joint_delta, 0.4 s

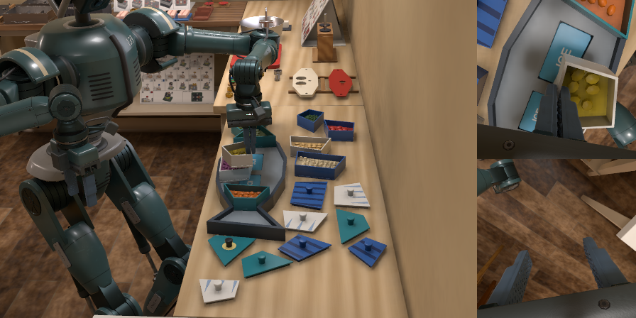R joints 82 83 -70 132 -82 100 -29, 314 -320 181, 0 0 -100, 98 -18 0, 61. L joints 80 41 -80 111 -96 96 18, 420 150 116, 0 1 -100, -77 -64 0, 2. Torso joints 362. Base. Camera 1282 -1077 847, -53 72 -45, 82 57 -4

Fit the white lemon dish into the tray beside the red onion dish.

R500501500500500499500500 L496415483429478485391498 B500500500
